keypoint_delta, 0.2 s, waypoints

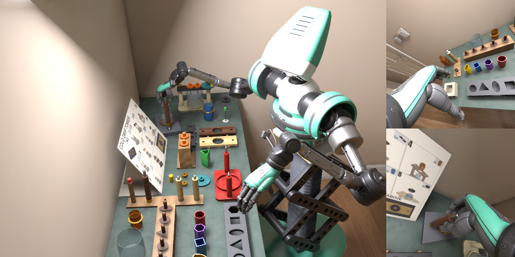R -219 1040 1851, 1 100 1, -96 0 29, 17, tips 15 30 124, 24 61 125, 6 63 125, -10 43 56, -22 42 51. L 131 917 978, 0 100 0, 91 0 41, 96, tips 15 12 123, 21 -106 124, 4 -106 125, -12 -107 122, -28 -104 102. Base. Camera 1226, -4 54 84, 100 8 0

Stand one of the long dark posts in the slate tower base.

R501502499485500504513500495t501516495i499493497m500491496r500499501l500500500 L500500500 B500500500
